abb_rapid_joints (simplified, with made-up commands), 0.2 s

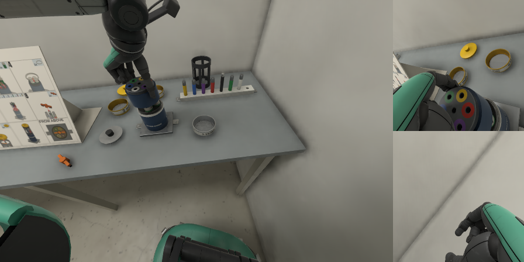R joints 147 4 -30 57 29 -110 24, 481 -95 686, 58 0 -82, 82 -1 58, 17, tips 15 24 124, 15 70 126, 6 43 74, -10 40 66, -22 39 60. L joints 144 54 -116 120 82 -106 120, 484 261 166, -1 0 -100, -44 -90 0, 80, tips 15 0 125, 23 -95 126, 6 -95 125, -10 -43 56, -22 -42 50. Torso joints 153. Base. Head 13 38. Camera 189 19 385, 60 18 -78, 22 -97 -5
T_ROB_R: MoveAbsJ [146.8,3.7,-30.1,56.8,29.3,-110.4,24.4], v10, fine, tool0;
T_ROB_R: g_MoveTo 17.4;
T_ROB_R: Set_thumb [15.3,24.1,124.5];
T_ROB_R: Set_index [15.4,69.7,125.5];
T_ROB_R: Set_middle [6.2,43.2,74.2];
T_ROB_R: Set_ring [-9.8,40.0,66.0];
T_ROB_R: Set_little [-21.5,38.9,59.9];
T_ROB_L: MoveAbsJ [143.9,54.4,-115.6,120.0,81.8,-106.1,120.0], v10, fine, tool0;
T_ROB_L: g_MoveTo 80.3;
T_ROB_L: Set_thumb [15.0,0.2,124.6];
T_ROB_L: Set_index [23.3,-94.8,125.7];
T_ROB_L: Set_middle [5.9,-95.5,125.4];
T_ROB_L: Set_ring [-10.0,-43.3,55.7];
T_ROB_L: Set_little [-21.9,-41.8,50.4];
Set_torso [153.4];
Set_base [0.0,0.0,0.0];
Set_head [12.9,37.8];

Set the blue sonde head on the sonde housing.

T_ROB_R: MoveAbsJ [146.7,3.8,-30.1,56.9,29.3,-110.4,24.4], v10, fine, tool0;
T_ROB_R: g_MoveTo 17.6;
T_ROB_R: Set_thumb [15.2,24.2,124.5];
T_ROB_R: Set_index [15.3,69.9,125.5];
T_ROB_R: Set_middle [6.2,43.3,74.4];
T_ROB_R: Set_ring [-9.9,39.9,65.9];
T_ROB_R: Set_little [-21.3,38.9,59.9];
T_ROB_L: MoveAbsJ [143.3,53.2,-115.5,118.6,82.7,-107.2,122.6], v30, fine, tool0;
T_ROB_L: g_MoveTo 65.3;
T_ROB_L: Set_thumb [15.8,-18.9,125.4];
T_ROB_L: Set_index [22.0,-84.7,126.7];
T_ROB_L: Set_middle [6.8,-84.8,124.5];
T_ROB_L: Set_ring [-10.1,-43.6,55.6];
T_ROB_L: Set_little [-21.5,-41.8,50.3];
Set_base [0.0,-0.1,0.0];
